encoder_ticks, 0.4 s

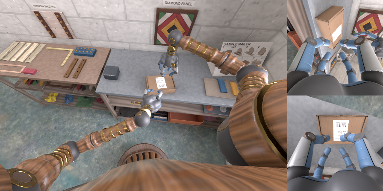R joints 60 68 -90 105 69 -95 5, 653 -324 1016, 0 0 -100, 78 63 0, 50, tips 0 -35 179, 34 0 178, 0 35 179, -35 0 179. L joints 47 27 -121 123 -23 -67 -73, 496 -191 981, 72 -49 -49, 69 52 51, 50, tips 0 35 178, 35 0 179, 0 -34 179, -35 0 179. Torso joints 465. Base. Camera 102 -18 1694, 49 -11 -86, -22 -97 0
2729,2824,1025,3238,2830,962,2102,50,0,-35,179,34,0,178,0,35,179,-35,0,179,2583,2352,673,3449,1786,1287,1221,50,0,35,178,35,0,179,0,-34,179,-35,0,179,465,0,0,2048

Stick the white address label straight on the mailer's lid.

done
